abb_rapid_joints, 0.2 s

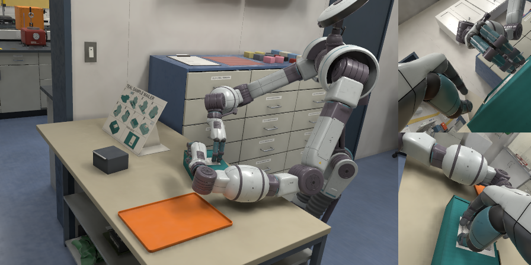R joints 67 11 -73 94 71 -66 -23, 532 255 96, 0 0 -100, -10 99 0, 17, tips 21 39 153, 30 77 154, 6 77 155. L joints 26 21 17 77 114 -89 -96, 653 318 113, 44 -77 -46, 1 52 -85, 5, tips 22 -40 154, 24 -76 155, 9 -54 93. Torso joints 551. Base. Camera 578 1827 759, 3 -94 -33, -99 -6 9
T_ROB_R: MoveAbsJ [67.5,11.3,-73.2,93.7,71.5,-65.5,-23.1], vmax, fine, tool0;
T_ROB_R: g_MoveTo 17.5;
T_ROB_R: Set_thumb [20.9,39.4,153.0];
T_ROB_R: Set_index [29.6,77.0,154.5];
T_ROB_R: Set_middle [5.7,77.5,154.8];
T_ROB_L: MoveAbsJ [25.9,21.4,16.5,76.9,113.6,-88.9,-96.3], vmax, fine, tool0;
T_ROB_L: g_MoveTo 5.3;
T_ROB_L: Set_thumb [21.9,-39.5,153.6];
T_ROB_L: Set_index [23.8,-76.5,154.7];
T_ROB_L: Set_middle [8.9,-53.9,93.0];
Set_torso [551.1];
Set_base [0.0,0.0,0.0];

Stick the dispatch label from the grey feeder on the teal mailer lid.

T_ROB_R: MoveAbsJ [66.9,11.5,-73.3,93.5,71.3,-64.8,-23.7], vmax, fine, tool0;
T_ROB_R: g_MoveTo 20.9;
T_ROB_R: Set_thumb [21.6,36.4,153.9];
T_ROB_R: Set_index [29.7,77.2,154.8];
T_ROB_R: Set_middle [5.7,77.7,154.9];
T_ROB_L: MoveAbsJ [26.9,21.6,16.3,76.0,113.4,-88.8,-96.4], vmax, fine, tool0;
T_ROB_L: g_MoveTo 5.2;
T_ROB_L: Set_thumb [21.8,-39.3,153.6];
T_ROB_L: Set_index [23.6,-75.9,154.8];
T_ROB_L: Set_middle [8.9,-54.0,92.2];
Set_base [0.0,-0.1,0.0];
